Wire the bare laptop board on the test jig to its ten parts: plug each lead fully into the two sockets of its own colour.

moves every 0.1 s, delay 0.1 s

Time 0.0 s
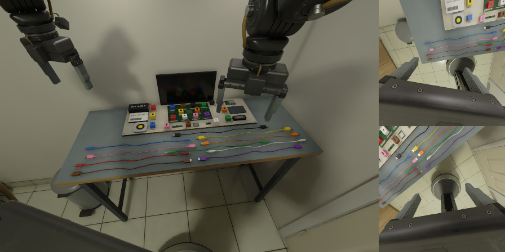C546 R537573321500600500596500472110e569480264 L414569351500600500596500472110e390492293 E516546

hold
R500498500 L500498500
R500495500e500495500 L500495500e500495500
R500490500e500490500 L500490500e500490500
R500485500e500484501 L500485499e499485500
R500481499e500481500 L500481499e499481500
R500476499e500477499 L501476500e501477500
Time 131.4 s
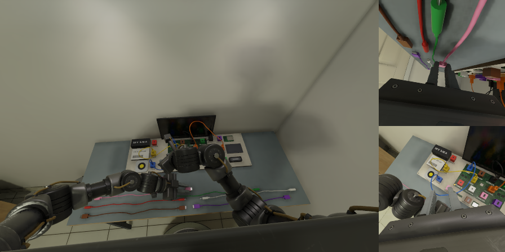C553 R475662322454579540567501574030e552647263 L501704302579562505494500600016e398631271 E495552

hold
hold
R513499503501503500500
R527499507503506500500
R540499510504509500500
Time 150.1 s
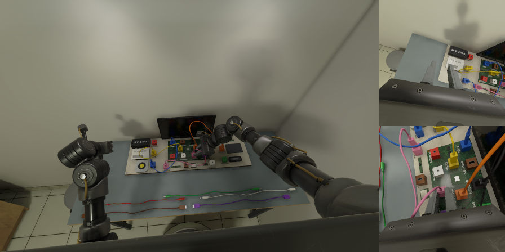C553 R510702350440580496494500600016e578624303 L410658336491581558599500515029e435651242 E495552

R500505500500500499500
R500501500500500500500
R500499500
R500499500500500500500
hold
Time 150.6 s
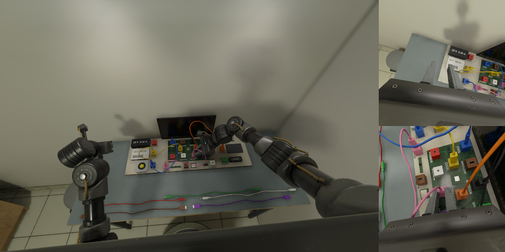C553 R510701348440580496494500600016e580624301 L410658336491581558599500515029e435650240 E495552

hold
hold
R500499500500500500513
hold
hold
hold
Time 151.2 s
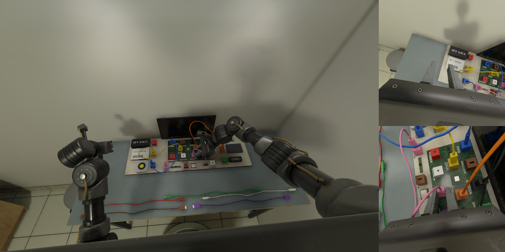C553 R510701349440580496494500600027e579624302 L410658336491581558599500515029e435650241 E495552

R501498500
R506489500
R512478500
R516469498502499501500
R515465495506496502500
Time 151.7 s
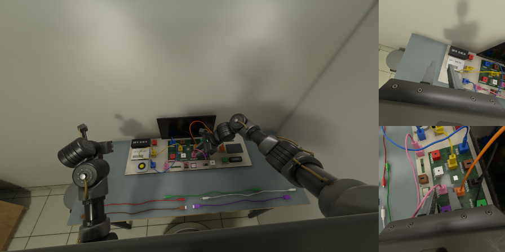C553 R513695349440580496494500600029e583624301 L410658336491581558599500515029e435650241 E495552

R510467492514490504500
R504472489522485505500
R498478485530480506500e531512470
R494483481534477507500
R491489478536476507500
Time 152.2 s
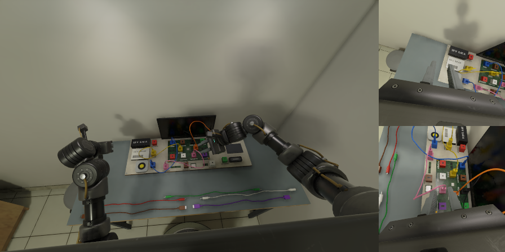C553 R516681344434575509472465589029e599626292 L410658336491581558599500515029e435650241 E495552

R489493476538475507500
R487497474538475506500
R486499473537474505500
R484502471536473505500
R483505469534471505500
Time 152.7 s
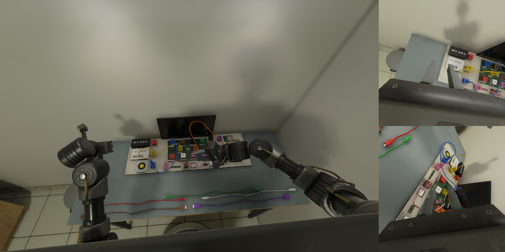C553 R510678331421558519449420531029e609631276 L410658336491581558599500515029e435650241 E495552

R481509466532469504500
R479511465532468503500
R479513464532468501500
R479514466533469500500
R481515469535470499500
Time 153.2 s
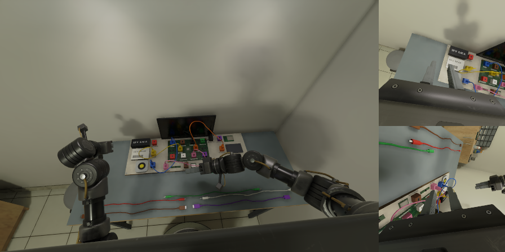C553 R500683313412547502457421455029e609632275 L410658336491581558599500515029e435650241 E495552

R482516473536471498500
R485517475537472496500
R485518478537474496500
R486519480535476496500
R487520483531478496500
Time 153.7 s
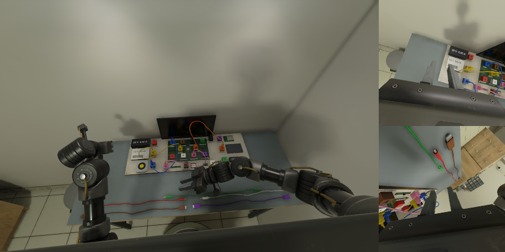C553 R491692301417555492490470405029e602632280 L410658336491581558599500515029e435650241 E495552

R488521487523483496500
R490521492515488497500
R494515496508494498500
R497507498
hold
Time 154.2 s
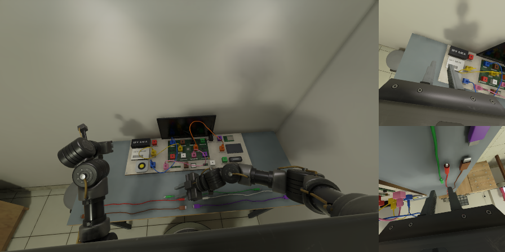C553 R486701296422562491511500401029e595634283 L410658336491581558599500515029e435650241 E495552

hold
hold
R493506499500501500488
R485512497
R479516495500502500500
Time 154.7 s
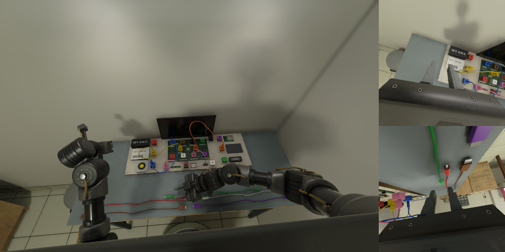C553 R484703295422562492511500401022e594635282 L410658336491581558599500515029e435650241 E495552

R479515497500502500500
R484513497500502500500
R489509499
R494505499
R497502501
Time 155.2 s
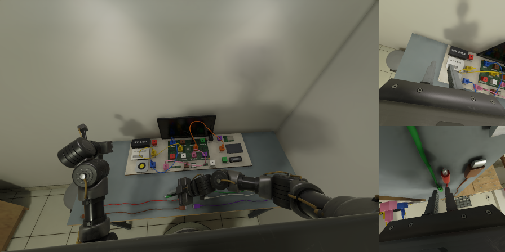C553 R476709294421562494508500400017e585639280 L410658336491581558599500515029e435650241 E495552

R499501502
R499500503
R500500503
hold
R500503501
